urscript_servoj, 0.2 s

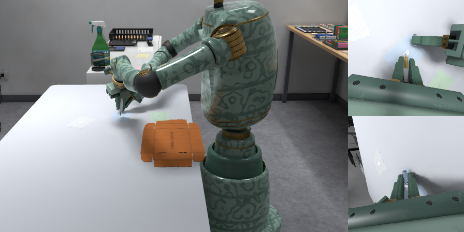R joints 62 41 -85 115 33 -60 153, 516 -75 781, 61 40 -69, -48 -51 -71, 10. L joints 79 23 -82 96 94 -80 37, 507 -6 824, 10 -38 -92, -84 -53 13, 12. Torso joints 255. Base. Camera 307 1592 1405, -2 -93 -37, -100 2 0
servoj([1.0877, 0.7163, -1.4835, 1.9991, 0.5827, -1.0525, 2.6702]) # right
rq_move(233) # right
servoj([1.3736, 0.4050, -1.4354, 1.6748, 1.6320, -1.3892, 0.6465]) # left
rq_move(228) # left
set_torso([0.255])
set_base([0.000, 0.000, 0.0000])

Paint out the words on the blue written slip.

servoj([1.0841, 0.7137, -1.4852, 1.9945, 0.5784, -1.0522, 2.6702]) # right
rq_move(254) # right
servoj([1.3776, 0.3718, -1.4407, 1.6587, 1.6255, -1.3924, 0.6663]) # left
rq_move(254) # left
